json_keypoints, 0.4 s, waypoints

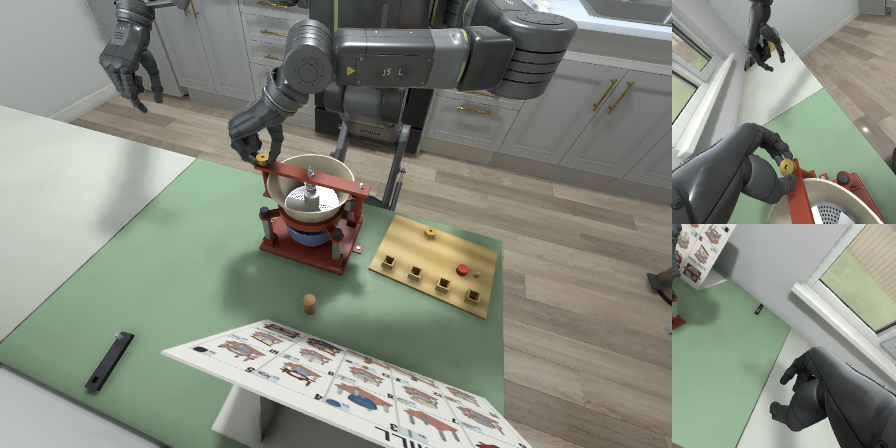R 414 -374 231, 0 0 -100, 100 -1 0, 16, tips 15 25 124, 15 69 125, 7 44 74, -10 40 66, -21 39 60. L 464 -84 202, -1 1 -100, -14 99 1, 17, tips 15 -31 124, 24 -64 125, 6 -62 125, -10 -43 56, -22 -42 51. Base. Camera 866 191 562, -62 -19 -76, -32 95 3
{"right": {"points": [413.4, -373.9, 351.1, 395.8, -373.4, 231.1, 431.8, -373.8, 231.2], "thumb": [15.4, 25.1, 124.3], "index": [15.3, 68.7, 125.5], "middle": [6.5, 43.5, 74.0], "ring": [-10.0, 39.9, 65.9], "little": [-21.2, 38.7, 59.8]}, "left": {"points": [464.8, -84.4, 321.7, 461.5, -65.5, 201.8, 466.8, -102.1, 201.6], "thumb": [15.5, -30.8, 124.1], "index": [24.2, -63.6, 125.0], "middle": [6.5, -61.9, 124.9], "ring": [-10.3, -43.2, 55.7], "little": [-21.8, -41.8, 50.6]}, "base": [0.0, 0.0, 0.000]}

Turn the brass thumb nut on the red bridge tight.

{"right": {"points": [413.2, -374.0, 350.6, 395.6, -373.5, 230.5, 431.7, -373.9, 230.7], "thumb": [15.3, 25.3, 124.3], "index": [15.7, 68.5, 125.3], "middle": [6.5, 43.7, 73.5], "ring": [-10.0, 39.9, 65.8], "little": [-20.9, 38.6, 59.9]}, "left": {"points": [464.4, -84.8, 321.5, 471.1, -75.5, 201.5, 457.2, -92.5, 201.4], "thumb": [16.3, -46.9, 119.1], "index": [22.7, -55.1, 122.5], "middle": [6.2, -54.6, 122.1], "ring": [-10.6, -43.5, 55.5], "little": [-21.4, -41.8, 50.6]}}
